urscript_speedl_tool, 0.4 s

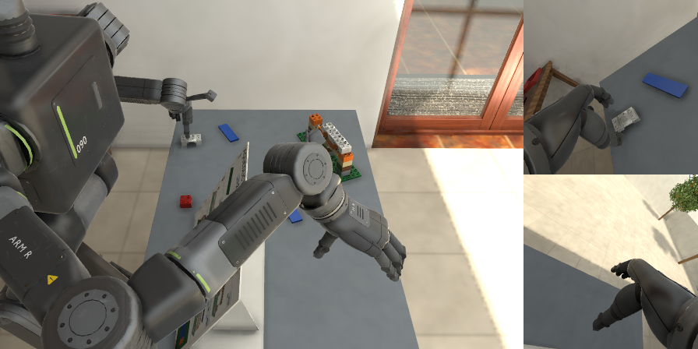R 154 592 434, 0 100 0, 99 0 -15, 96, tips 15 -12 123, 21 106 124, 4 106 125, -13 107 122, -28 104 102. L -234 863 1138, 0 100 1, 11 1 -99, 62, tips 15 -8 124, 24 -85 125, 7 -85 125, -10 -40 66, -21 -39 59. Base. Camera 1688, 0 69 73, 100 0 0

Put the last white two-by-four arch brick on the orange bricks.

speedl(in_tool([0.001, 0.001, 0.000, 0.00, 0.00, 0.00]), a=5) # right
rq_move(0) # right
set_thumb([0.000, 0.000, 0.000]) # right
set_index([0.000, 0.000, 0.000]) # right
set_middle([0.000, 0.000, 0.000]) # right
set_ring([0.000, 0.000, 0.000]) # right
set_little([0.000, 0.000, 0.000]) # right
speedl(in_tool([0.000, 0.002, 0.031, -0.01, -0.01, -0.06]), a=5) # left
rq_move(91) # left
set_thumb([0.000, 0.000, 0.000]) # left
set_index([0.000, 0.000, 0.000]) # left
set_middle([0.000, 0.000, 0.000]) # left
set_ring([0.000, 0.000, 0.000]) # left
set_little([0.000, 0.000, 0.000]) # left
set_base([0.000, 0.000, 0.000])
